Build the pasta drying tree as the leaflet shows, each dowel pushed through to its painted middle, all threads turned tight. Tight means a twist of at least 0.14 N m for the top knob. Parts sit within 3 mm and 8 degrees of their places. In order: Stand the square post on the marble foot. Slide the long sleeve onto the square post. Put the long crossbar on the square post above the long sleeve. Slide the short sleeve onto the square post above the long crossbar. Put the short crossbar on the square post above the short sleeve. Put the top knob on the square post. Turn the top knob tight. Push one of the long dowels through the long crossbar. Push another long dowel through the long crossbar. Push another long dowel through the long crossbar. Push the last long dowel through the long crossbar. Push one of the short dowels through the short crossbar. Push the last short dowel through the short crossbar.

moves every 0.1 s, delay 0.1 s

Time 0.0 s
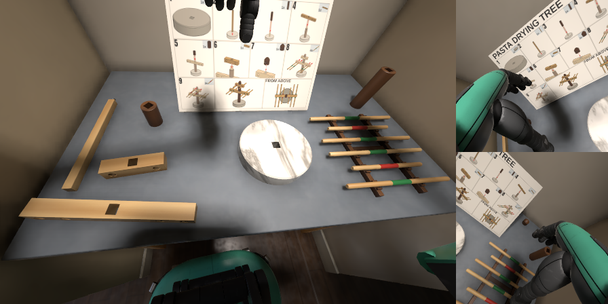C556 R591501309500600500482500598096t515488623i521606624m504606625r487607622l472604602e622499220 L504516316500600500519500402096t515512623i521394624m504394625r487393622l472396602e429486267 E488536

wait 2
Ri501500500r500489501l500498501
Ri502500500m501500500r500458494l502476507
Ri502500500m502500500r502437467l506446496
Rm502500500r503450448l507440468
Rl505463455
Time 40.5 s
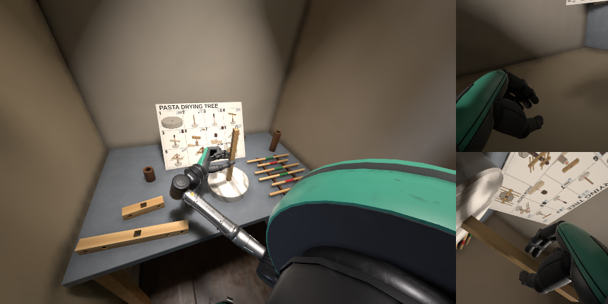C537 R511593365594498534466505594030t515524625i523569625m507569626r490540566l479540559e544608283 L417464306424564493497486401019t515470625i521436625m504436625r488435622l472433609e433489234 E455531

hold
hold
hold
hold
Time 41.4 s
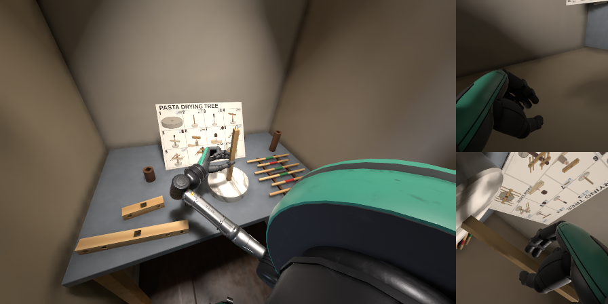C537 R511593364594498534466504594030t515524625i523569625m507569626r490540566l479540559e543608283 L417464306424564493497486401019t515470625i521436625m504436625r488435622l472433609e433489234 E455531

R482495493502500501500
R480494493504501502500t500498500i500502500m500502500
R480491493508502504500t500493500i500508500m500508500
R482488495511503507500t500488500i500512500m500512500 L500500500
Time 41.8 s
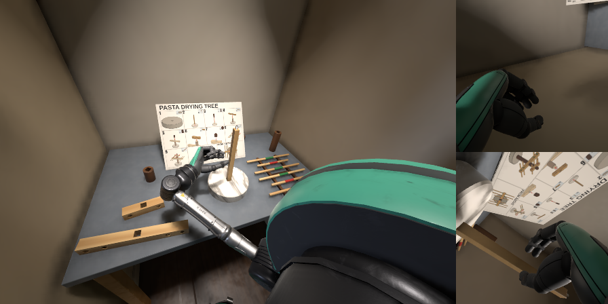C537 R504591362594499533467498594035t515521625i523572626m507572626r490540566l479540559e537608284 L417464306424564493497486401019t515470625i521436625m504436625r488435622l472433609e433489234 E455531

R486484497514503509500
R489480498515504510500
R492474500516503510500
R495470501517503511500
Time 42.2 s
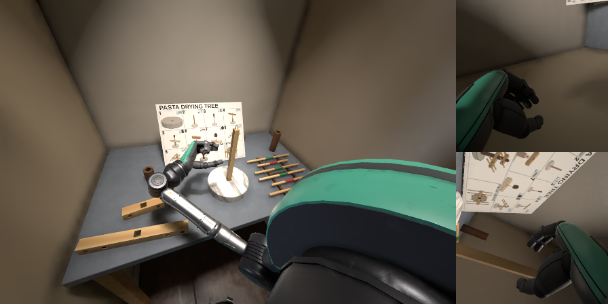C537 R499583361596505529473475593054t515512625i523581625m507582626r490540566l479540559e531606287 L417464306424564493497486401019t515470625i521436625m504436625r488435622l472433609e433489234 E455531

R497467503517502511500
R499464503517501512500
R502461504516500512500
R505460505516500512500
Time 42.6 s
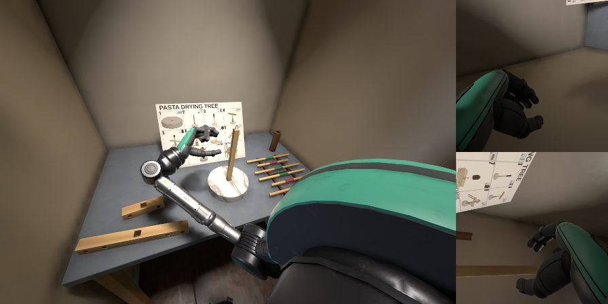C537 R498570362594514530481450585055t515512625i523581625m507582626r490540566l479540559e527604292 L417464306424564493497486401019t515470625i521436625m504436625r488435622l472433609e433489234 E455531

R508460506516499512500
R510460506516498513500e500493517
R514462507515498513500
R517464507515498513500
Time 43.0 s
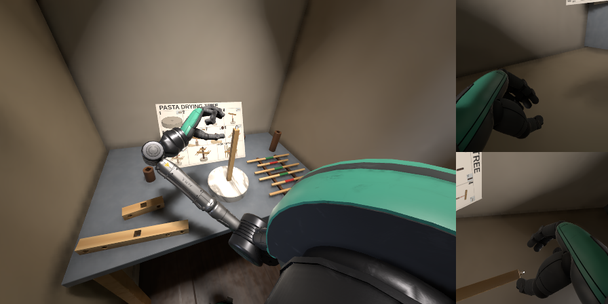C537 R502554365590523536490431571055t515512625i523581625m507582626r490540566l479540559e526601298 L417464306424564493497486401019t515470625i521436625m504436625r488435622l472433609e433489234 E455531

R521467508515497513500
R524470509515496513500
R527475510514495514500
R530479511513495514500
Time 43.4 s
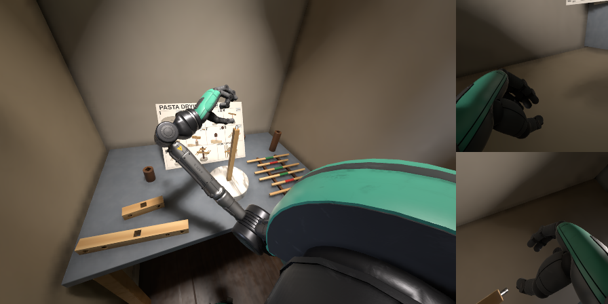C537 R511542369583532546501417555055t515512625i523581625m507582626r490540566l479540559e530599302 L417464306424564493497486401019t515470625i521436625m504436625r488435622l472433609e433489234 E455531

R534484512512494515500
R536489513512494515500
R539495515512494515500
R538500514510494514500e527504495
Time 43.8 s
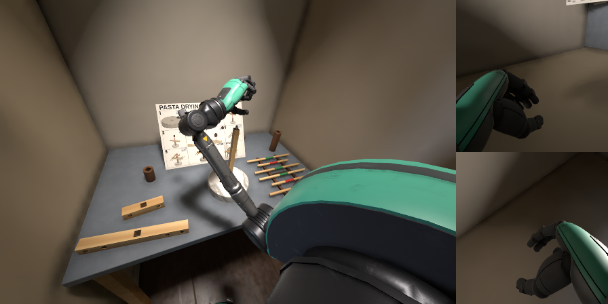C537 R525538375571539558516410541055t515512625i523581625m507582626r490540566l479540559e538600302 L417464306424564493497486401019t515470625i521436625m504436625r488435622l472433609e433489234 E455531

R525501509506496510500
R510500503503498504500
hold
hold
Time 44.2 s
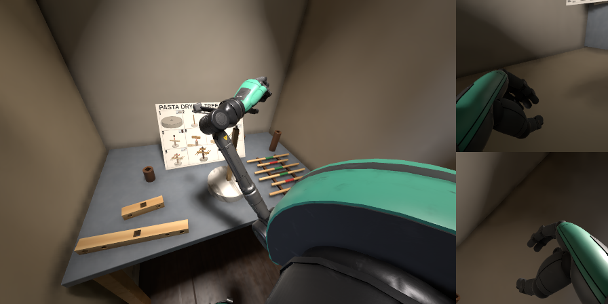C537 R531538377565541564522410537055t515512625i523581625m507582626r490540566l479540559e543601301 L417464306424564493497486401019t515470625i521436625m504436625r488435622l472433609e433489234 E455531

hold
R518505508503497507500
R535511516506494513500
R546517520508493517500
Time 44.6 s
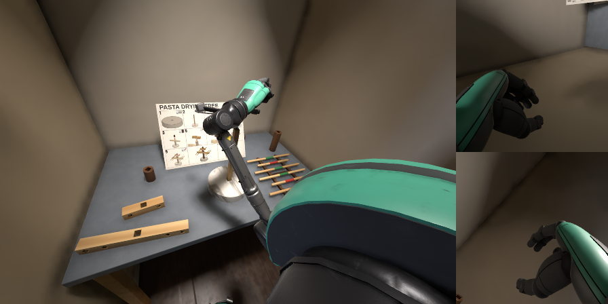C537 R537540380559544568528410534055t515512625i523581625m507582626r490540566l479540559e546602298 L417464306424564493497486401019t515470625i521436625m504436625r488435622l472433609e433489234 E455531

R546520521508493517500
R546524522507493518500
R545528523506493518500e518505476
R543531525506493518500e516504479
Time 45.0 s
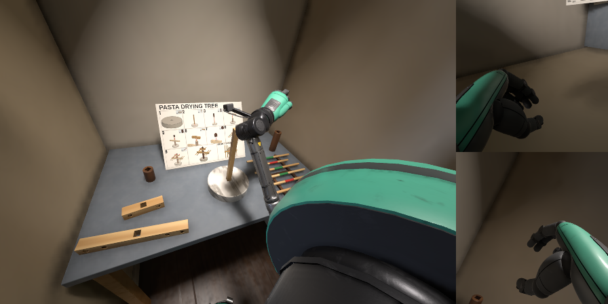C537 R554550390541549577546416529055t515512625i523581625m507582626r490540566l479540559e554605289 L417464306424564493497486401019t515470625i521436625m504436625r488435622l472433609e433489234 E455531

R542533526505493518500e512503483
R541536527504494518500e508502487
R539536527503494519500
R536537528502494519500
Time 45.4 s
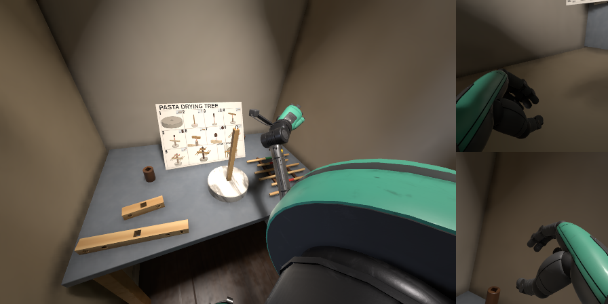C537 R570563401521552583563428529055t515512625i523581625m507582626r490540566l479540559e558606284 L417464306424564493497486401019t515470625i521436625m504436625r488435622l472433609e433489234 E455531

R533537528501494519500
R531536529501495520500
R528535529500495520500e509495511
R524533528499496520500e511493514
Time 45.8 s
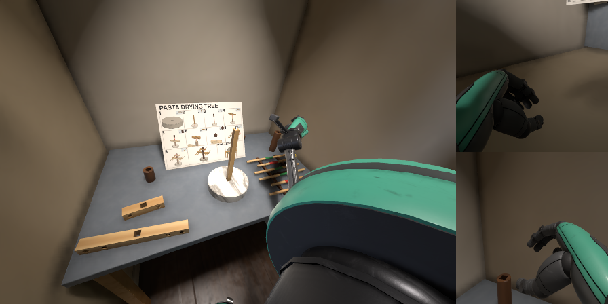C537 R581578412500553585577446534055t515512625i523581625m507582626r490540566l479540559e560604286 L417464306424564493497486401019t515470625i521436625m504436625r488435622l472433609e433489234 E455531

R521532527498496520500
R517529526498497520500
R515526524497497520500
R510523522496498520500
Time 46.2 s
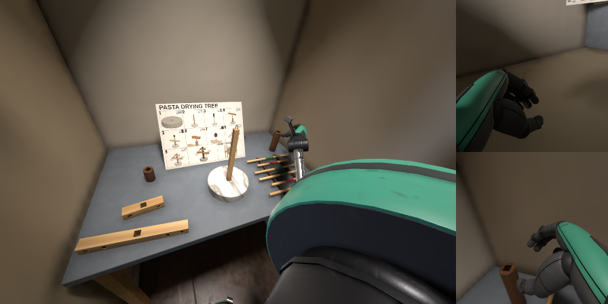C537 R588589423481553583587470539055t515512625i523581625m507582626r490540566l479540559e564601293 L417464306424564493497486401019t515470625i521436625m504436625r488435622l472433609e433489234 E455531

R507521520495498519500
R503518518496499517500
R500516515496499514500
R498512512497500509500
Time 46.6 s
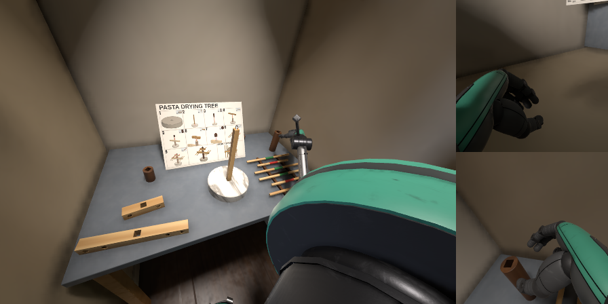C537 R589597430466551579590494542055t515512625i523581625m507582626r490540566l479540559e565597300 L417464306424564493497486401019t515470625i521436625m504436625r488435622l472433609e433489234 E455531

R498509509498500505500
hold
R499501501500500501500
hold
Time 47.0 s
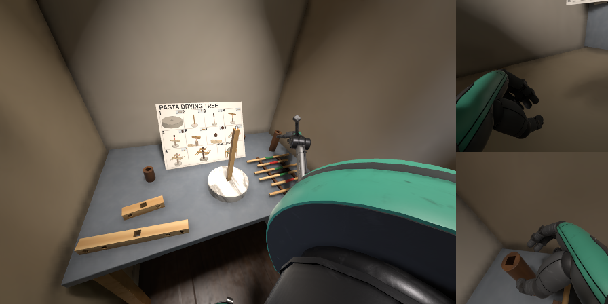C537 R589599432464550579591499542055t515512625i523581625m507582626r490540566l479540559e565595303 L417464306424564493497486401019t515470625i521436625m504436625r488435622l472433609e433489234 E455531

hold
R500500500
R499501501
R498503504499499500500
R496506507
R495510511499499501500
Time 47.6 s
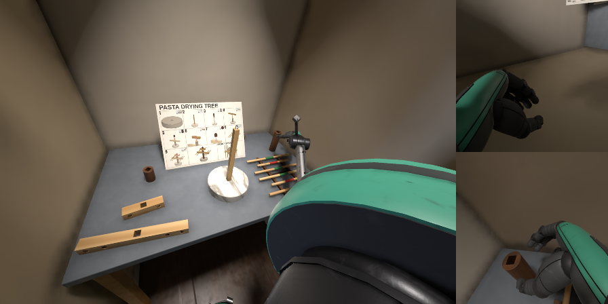C537 R588600433463551578590499543055t515512625i523581625m507582626r490540566l479540559e565595304 L417464306424564493497486401019t515470625i521436625m504436625r488435622l472433609e433489234 E455531

R493513513
R493513514
R493512512
R495509510
